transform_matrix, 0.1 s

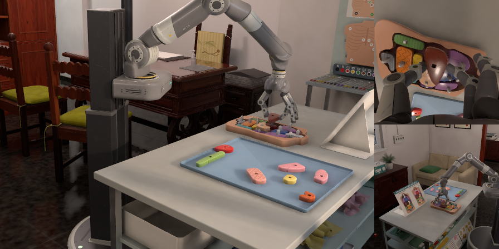R 645 146 904, 0 0 -100, 97 -25 0, 45, tips 0 -36 176, 30 94 176, 0 33 178, -30 95 176. Base. Camera 596 -1759 1450, -17 93 -31, 98 19 4
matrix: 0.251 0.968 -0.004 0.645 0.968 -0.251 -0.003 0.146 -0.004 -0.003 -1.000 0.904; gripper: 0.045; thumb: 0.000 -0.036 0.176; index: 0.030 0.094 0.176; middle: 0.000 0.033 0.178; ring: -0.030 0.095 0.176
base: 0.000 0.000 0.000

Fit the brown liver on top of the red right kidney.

matrix: 0.256 0.967 -0.003 0.646 0.967 -0.256 -0.002 0.146 -0.003 -0.002 -1.000 0.898; gripper: 0.030; thumb: 0.000 -0.023 0.172; middle: 0.000 0.012 0.172
